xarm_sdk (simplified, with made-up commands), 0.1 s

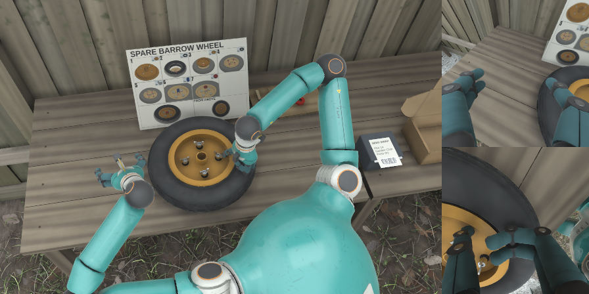R 347 -94 87, 1 1 -100, -100 -7 -1, 42, tips 0 -81 143, 12 -21 97, -12 -22 98. L 543 229 199, 81 -11 -58, -14 -99 -1, 105, tips 0 62 145, 12 -60 147, -12 -60 147. Base. Camera -115 395 1246, 42 -36 -84, -64 -77 1
right.set_servo_cartesian([347.0, -94.3, 87.4, -179.5, 0.5, -85.8])
right.set_gripper_position(283)
right.move_thumb(0.0, -80.6, 143.0)
right.move_index(11.5, -21.4, 97.2)
right.move_middle(-11.5, -21.6, 97.6)
left.set_servo_cartesian([543.3, 228.5, 199.4, -179.1, -54.5, -8.9])
left.set_gripper_position(705)
left.move_thumb(0.0, 61.6, 145.5)
left.move_index(11.5, -60.0, 146.8)
left.move_middle(-11.5, -60.1, 146.6)
base.move(0.0, 0.0, 0.0)

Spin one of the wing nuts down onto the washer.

right.set_servo_cartesian([346.0, -70.1, 86.9, -179.7, 0.6, -85.6])
right.set_gripper_position(258)
right.move_thumb(0.0, -77.3, 143.1)
right.move_index(11.5, -21.5, 96.9)
right.move_middle(-11.5, -21.7, 97.4)
left.set_servo_cartesian([543.3, 228.8, 199.3, -179.2, -54.5, -8.9])
left.move_thumb(0.0, 61.8, 145.0)
left.move_index(11.5, -60.6, 146.7)
left.move_middle(-11.5, -59.9, 146.7)
base.move(-0.1, 0.2, 0.0)
